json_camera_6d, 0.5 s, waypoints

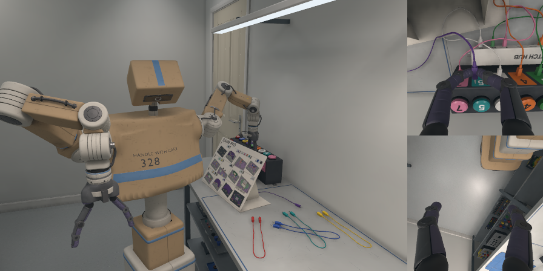R -262 255 730, 0 97 25, 80 -15 58, 126, tips 0 -74 146, 0 74 147. L 289 113 1653, 0 97 26, -30 -25 92, 4, tips 0 10 144, 0 -10 145. Base. Camera 699, 0 -97 -25
{"right": {"position": [-0.262, 0.255, 0.730], "rotation": [-0.603, -0.201, 0.772, 0.798, -0.153, 0.583], "gripper": 0.126, "thumb": [0.000, -0.074, 0.146], "index": [0.000, 0.074, 0.147]}, "left": {"position": [0.289, 0.113, 1.653], "rotation": [-0.953, 0.080, -0.291, -0.302, -0.245, 0.921], "gripper": 0.004, "thumb": [0.000, 0.010, 0.144], "index": [0.000, -0.010, 0.145]}, "base": [0.000, 0.000, 0.000]}

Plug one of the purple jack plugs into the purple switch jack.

{"right": {"position": [-0.262, 0.257, 0.727], "rotation": [-0.603, -0.203, 0.772, 0.798, -0.155, 0.583], "gripper": 0.126, "thumb": [0.000, -0.074, 0.146], "index": [0.000, 0.074, 0.147]}, "left": {"position": [0.289, 0.113, 1.649], "rotation": [-0.953, 0.081, -0.291, -0.302, -0.248, 0.921], "gripper": 0.000, "thumb": [0.000, -0.022, 0.122], "index": [0.000, 0.036, 0.108]}, "base": [-0.023, 0.009, 0.000]}
